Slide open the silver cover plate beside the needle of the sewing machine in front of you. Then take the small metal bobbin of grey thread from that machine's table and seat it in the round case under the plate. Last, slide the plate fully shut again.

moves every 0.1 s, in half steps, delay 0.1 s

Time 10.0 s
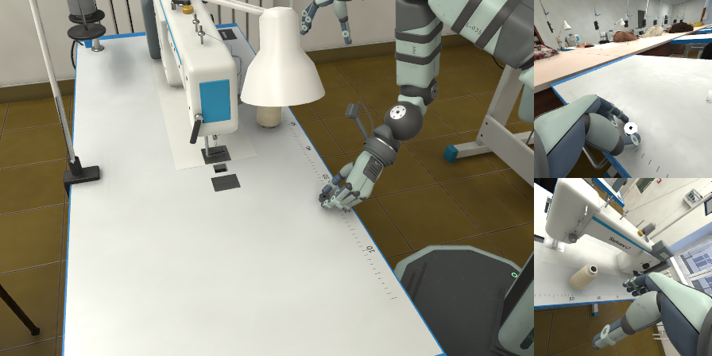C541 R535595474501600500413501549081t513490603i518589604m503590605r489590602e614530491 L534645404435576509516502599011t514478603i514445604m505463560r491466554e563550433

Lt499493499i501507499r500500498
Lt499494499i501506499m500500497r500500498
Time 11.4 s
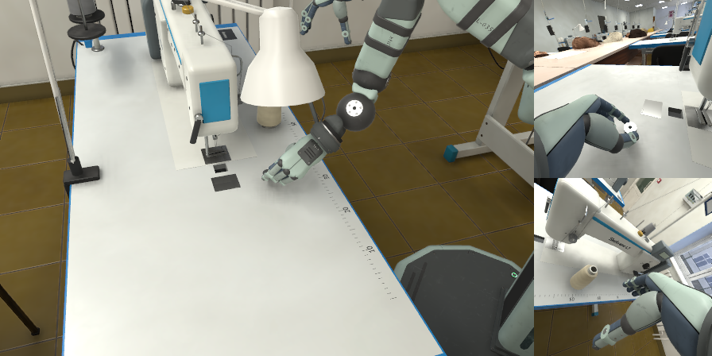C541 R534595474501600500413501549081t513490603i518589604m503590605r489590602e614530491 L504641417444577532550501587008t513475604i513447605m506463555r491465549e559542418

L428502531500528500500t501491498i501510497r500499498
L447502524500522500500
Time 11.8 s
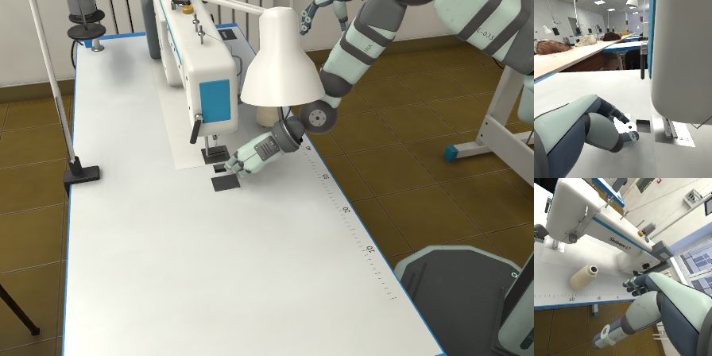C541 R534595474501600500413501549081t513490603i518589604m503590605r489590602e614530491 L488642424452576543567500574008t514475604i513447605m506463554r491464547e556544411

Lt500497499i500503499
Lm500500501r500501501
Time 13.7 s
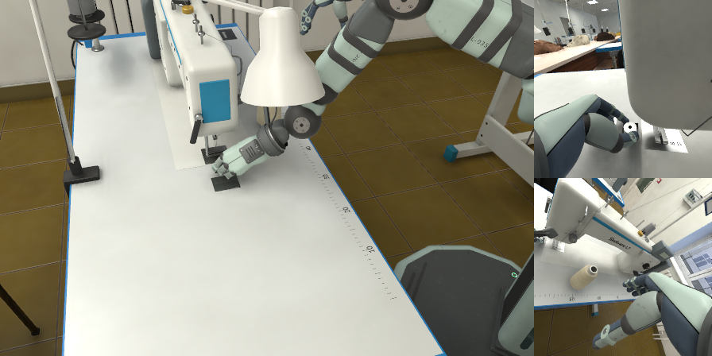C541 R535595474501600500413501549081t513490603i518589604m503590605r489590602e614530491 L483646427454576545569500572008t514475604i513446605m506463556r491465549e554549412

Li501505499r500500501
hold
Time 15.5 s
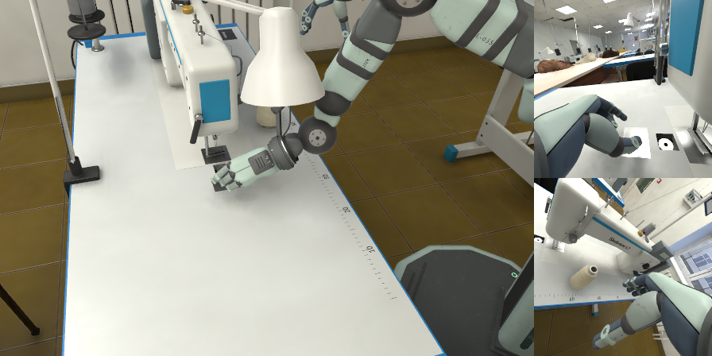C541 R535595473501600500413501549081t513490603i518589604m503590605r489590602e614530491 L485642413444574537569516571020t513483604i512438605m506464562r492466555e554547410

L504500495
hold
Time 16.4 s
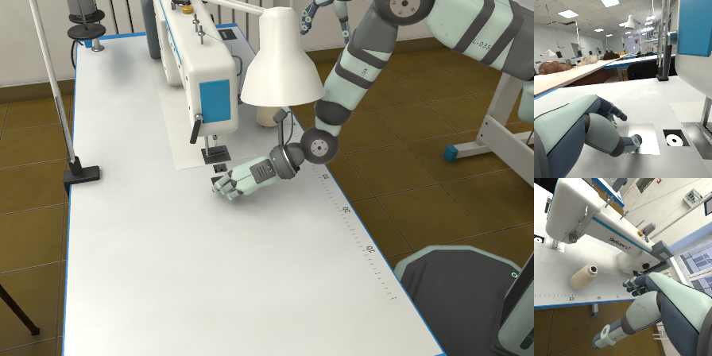C541 R535594474500600500413500549081t513490603i518589604m503590605r489590602e614530491 L486645411443574536568518571018t517481604i512438605m506464562r492466555e552551410

L492508531t494503501
L490508537t493503501
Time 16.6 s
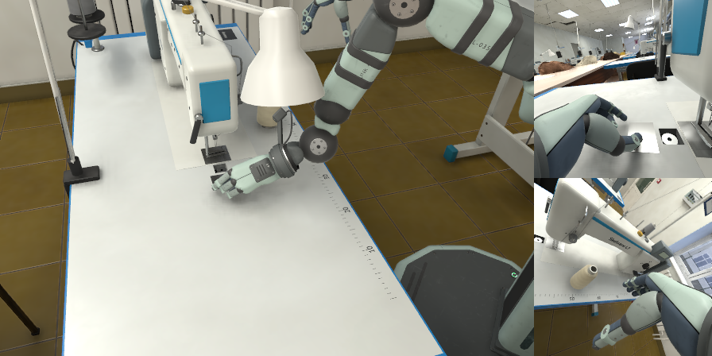C541 R535594474500600500413500549081t513490603i518589604m503590605r489590602e614530491 L485645413443574536569518571018t517481604i512438605m506464562r492466555e552551411

L490506537t492503501
L490508537t491503501
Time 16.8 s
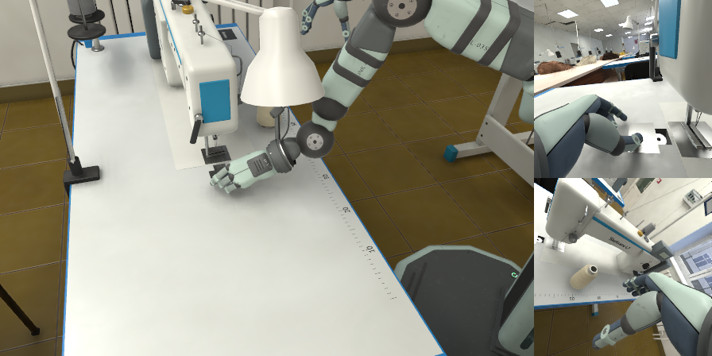C541 R535595474500600500413500549081t513490603i518589604m503590605r489590602e614530491 L484645417443573537569518571019t517482604i512438605m506464562r492466555e553552412

L492508529t490504500
L497508522t490504500
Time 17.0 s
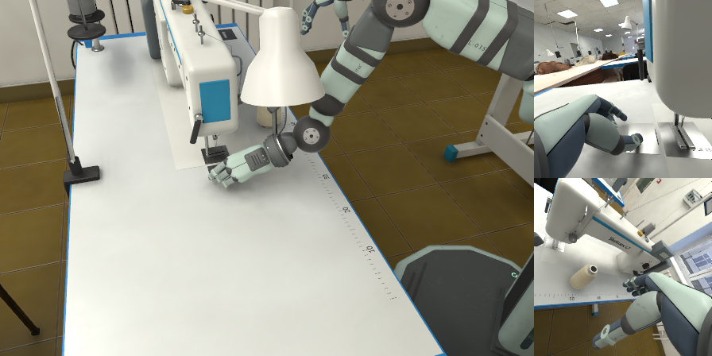C541 R535595474500600500413500549081t513490603i518589604m503590605r489590602e614530491 L482645421443573537569518571018t517482604i512438605m506464562r492466555e553553414

Lt489505500
hold
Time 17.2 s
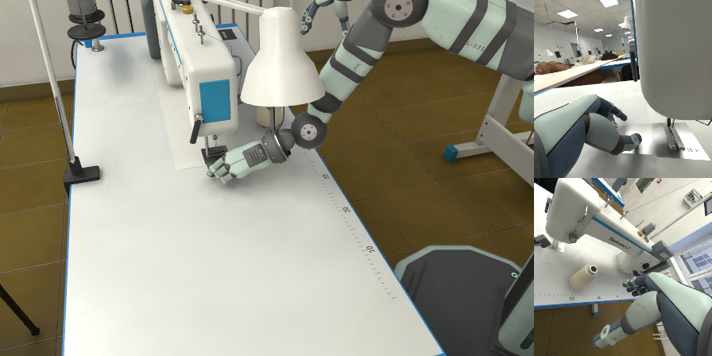C541 R535595474500600500413500549081t513490603i518589604m503590605r489590602e614530491 L482645423443573537568518571017t514480604i512438605m506464562r492466555e553553415

Lt491507500
Lt491508500
L501510503
L503498503t491509500
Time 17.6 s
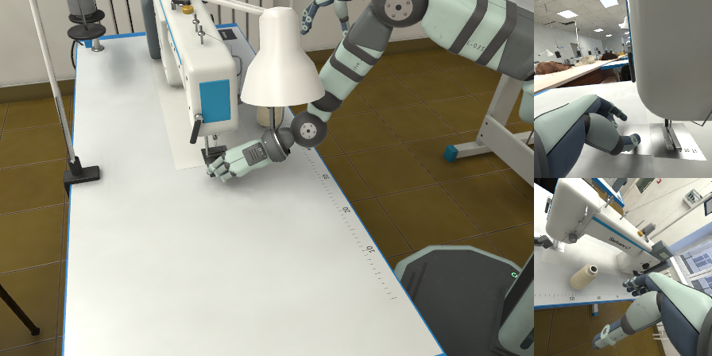C541 R535595474500600500413500549081t513490603i518589604m503590605r489590602e614530491 L481644423443573537568518571017t513480604i512438605m506464562r492466555e553553416

L506486502t491509500
L517478493t492509500
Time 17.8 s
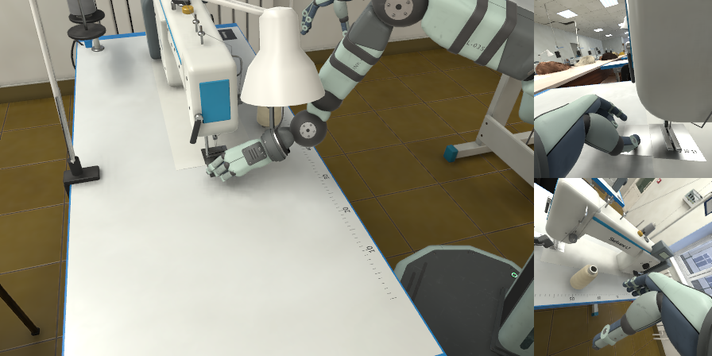C541 R535595474501600500413501549081t513490603i518589604m503590605r489590602e614530491 L481644424443574536568518571018t511481604i512438605m506464562r492466555e553553415

L532476481500500500500t496506500
L546476463t505498500
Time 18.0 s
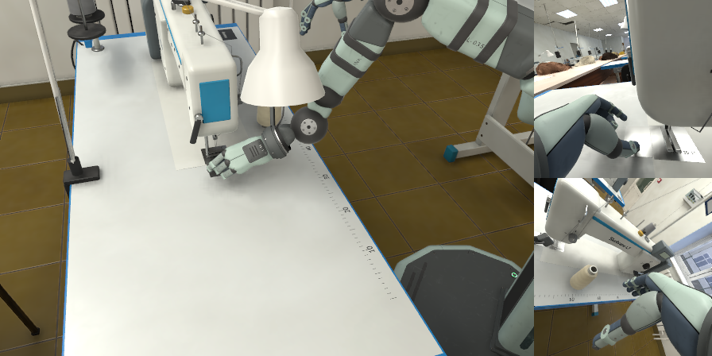C541 R534595474501600500413501549081t513490603i518589604m503590605r489590602e614530491 L483642423443574536569518571025t505488604i512438605m506464562r492466555e554550415

L555482449t507494500
L557488443t507494500e505476480
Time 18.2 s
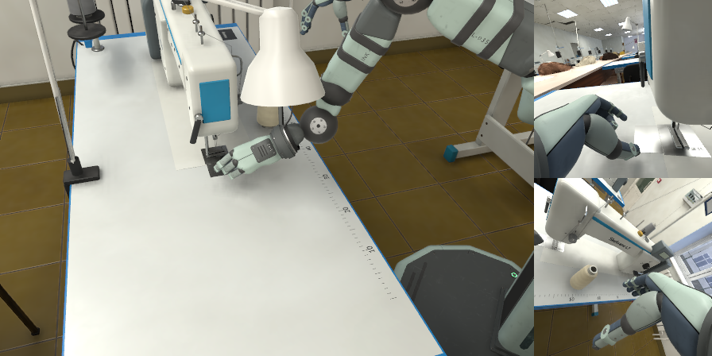C541 R535595474501600500413501549081t513490603i518589604m503590605r489590602e614530491 L487640419444574536569518570026t506489604i512438605m506464562r492466555e555546412

L555492443
L549496449
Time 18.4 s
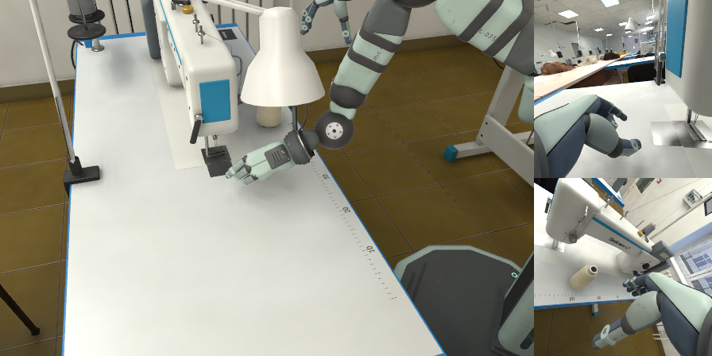C541 R535594473501600500413500549081t513490603i518589604m503590605r489590602e614530491 L494638413444574536569518570022t511485604i512438605m506464562r492466555e556543410

L540498457
L529498470
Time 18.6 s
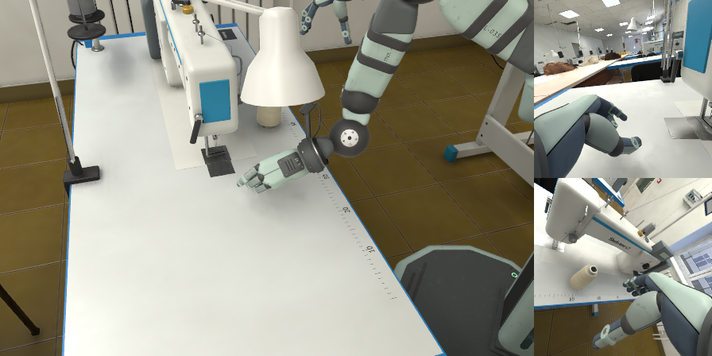C541 R535595474501600500413501549081t513490603i518589604m503590605r489590602e614530491 L500638406444574537569518570020t512484604i512438605m506464562r492466555e556541406

L522498480
L512498489
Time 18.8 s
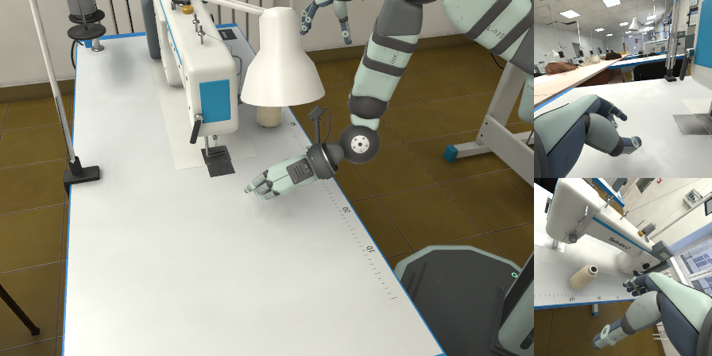C541 R535595473501600500413501549081t513490603i518589604m503590605r489590602e614530491 L502638403444574537569518570020t512484604i512438605m506464562r492466555e556541405

hold
hold
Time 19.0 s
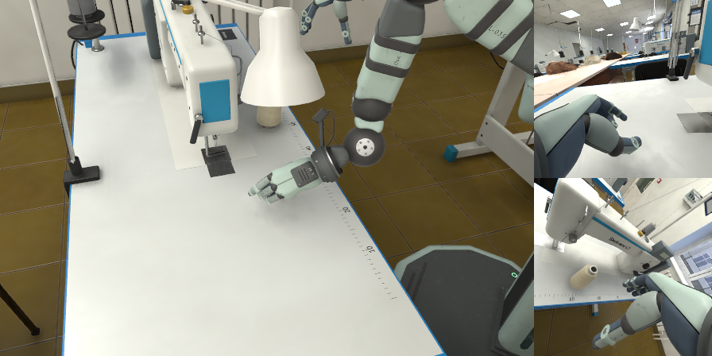C541 R535595474501600500413501549081t513490603i518589604m503590605r489590602e614530491 L503638402444574537569518570020t512484604i512438605m506464562r492466555e556541404

hold
hold
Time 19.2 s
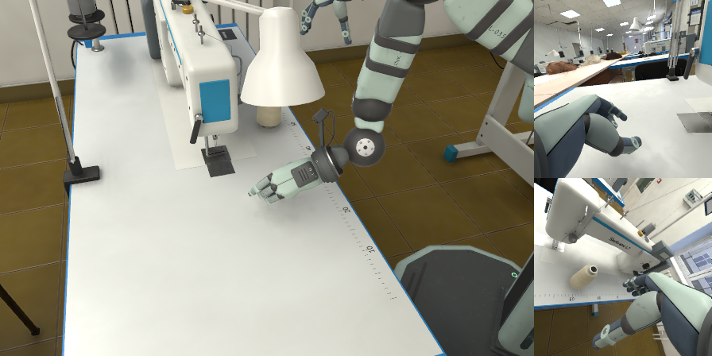C541 R534595474501600500413501549081t513490603i518589604m503590605r489590602e614530491 L503638402444574537569518570020t512484604i512438605m506464562r492466555e556541404

hold
hold
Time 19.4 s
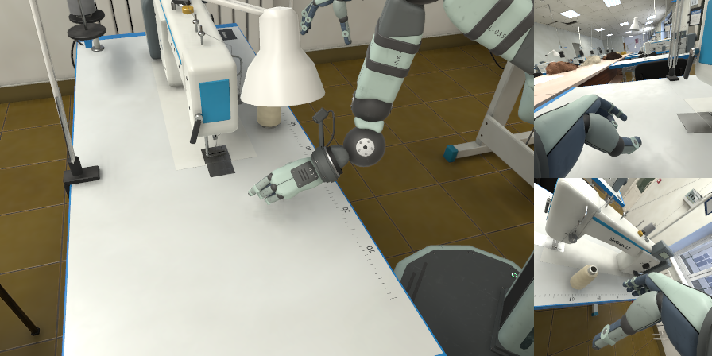C541 R534595474501600500413501549081t513490603i518589604m503590605r489590602e614530491 L503638402444574537569518570020t512484604i512438605m506464562r492466555e556541404

hold
hold
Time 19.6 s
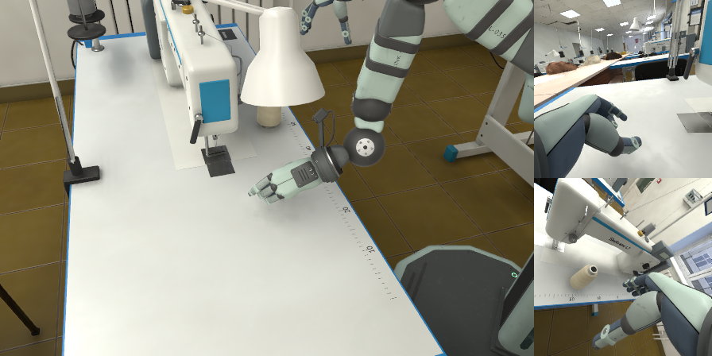C541 R535595474501600500413501549081t513490603i518589604m503590605r489590602e614530491 L503638402444574537569518570020t512484604i512438605m506464562r492466555e556541404

hold
hold
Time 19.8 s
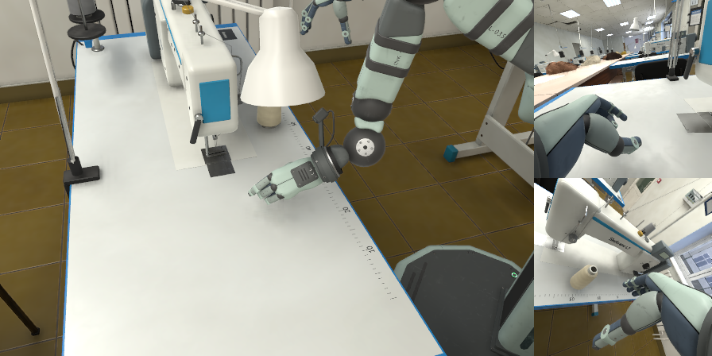C541 R535595474501600500413501549081t513490603i518589604m503590605r489590602e614530491 L503638402444574537569518570020t512484604i512438605m506464562r492466555e556541404

done
